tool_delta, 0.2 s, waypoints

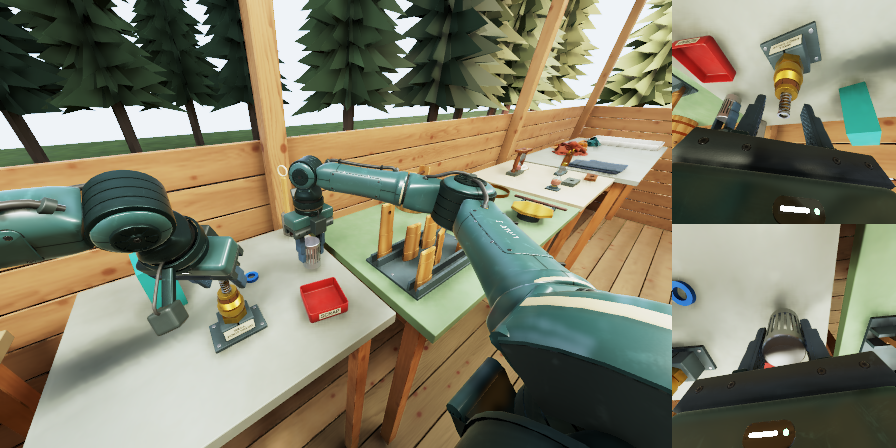R -63 356 474, -1 100 -1, 74 1 67, 45. L -193 281 295, 0 88 48, -100 0 0, 50. Base. Camera 1204, 0 50 87, 100 0 0

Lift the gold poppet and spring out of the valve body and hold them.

R500500512500500499491 L504500509500500499499 B500500500
